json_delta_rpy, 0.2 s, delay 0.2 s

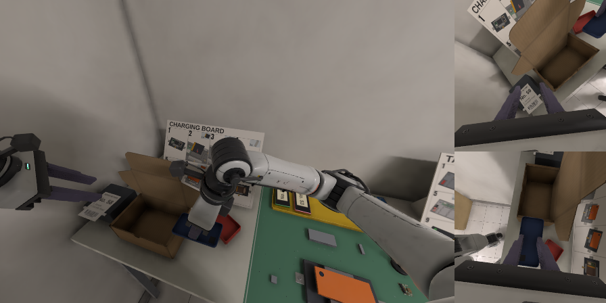R 388 -19 981, 18 29 -94, 82 -57 -2, 36. L 551 250 1048, 43 -32 -85, -88 -36 -31, 52. Base. Head -18 35. Camera 154 -27 1382, 78 -25 -57, -31 -95 0

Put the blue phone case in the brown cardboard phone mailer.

{"right": {"position": {"x": 26.2, "y": 40.8, "z": -0.2}, "rotation": {"roll": -0.2, "pitch": -0.4, "yaw": 0.0}, "grip": 0.31}}
